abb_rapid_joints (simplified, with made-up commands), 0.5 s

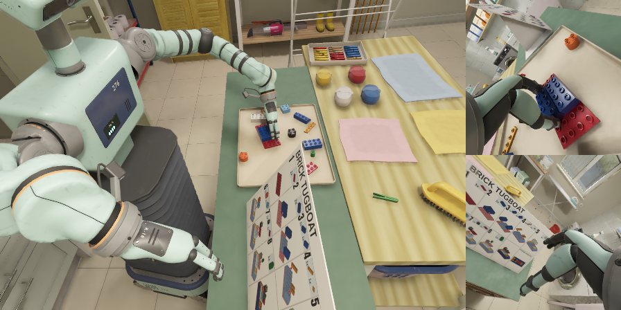R joints 16 129 -3 119 122 -54 49, 426 -362 353, 0 0 -100, 100 0 0, 81, tips 13 -10 103, 18 89 104, 3 90 105. L joints 37 67 -46 94 110 -53 -33, 471 280 27, 4 0 -100, -43 90 -1, 58, tips 12 -7 105, 19 -77 107, 5 -77 105. Torso joints 260. Base. Camera 570 -484 748, -23 64 -74, 97 22 -11
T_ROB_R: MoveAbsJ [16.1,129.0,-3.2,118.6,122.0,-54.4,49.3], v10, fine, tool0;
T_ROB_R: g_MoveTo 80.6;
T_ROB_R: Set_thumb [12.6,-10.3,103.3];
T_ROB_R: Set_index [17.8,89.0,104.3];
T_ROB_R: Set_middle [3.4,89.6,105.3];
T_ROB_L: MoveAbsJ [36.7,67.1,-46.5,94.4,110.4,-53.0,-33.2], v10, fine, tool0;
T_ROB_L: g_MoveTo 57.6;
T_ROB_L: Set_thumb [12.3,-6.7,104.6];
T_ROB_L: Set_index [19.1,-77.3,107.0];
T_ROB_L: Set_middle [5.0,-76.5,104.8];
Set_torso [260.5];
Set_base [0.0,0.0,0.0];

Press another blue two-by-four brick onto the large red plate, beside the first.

T_ROB_R: MoveAbsJ [16.8,129.0,-3.6,118.7,122.2,-54.5,49.3], v10, fine, tool0;
T_ROB_L: MoveAbsJ [37.2,67.7,-47.0,95.6,109.3,-53.4,-31.1], v10, fine, tool0;
T_ROB_L: g_MoveTo 43.5;
T_ROB_L: Set_thumb [13.9,-27.1,101.6];
T_ROB_L: Set_index [19.3,-74.0,107.1];
T_ROB_L: Set_middle [5.0,-64.5,103.8];
Set_base [0.1,0.0,0.0];
